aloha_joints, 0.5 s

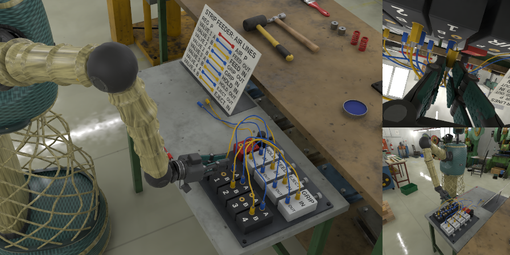R joints 126 41 -10 119 -53 64 -10, 711 -424 855, 92 29 -26, -30 95 0, 14. Torso joints 635. Base. Camera 431 -1490 2052, 12 72 -69, 99 -16 0
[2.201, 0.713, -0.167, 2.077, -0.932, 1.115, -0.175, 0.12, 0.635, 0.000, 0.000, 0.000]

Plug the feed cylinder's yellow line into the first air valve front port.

[2.033, 0.808, -0.044, 1.996, -1.040, 1.352, -0.220, 0.00, 0.635, 0.000, 0.000, 0.000]
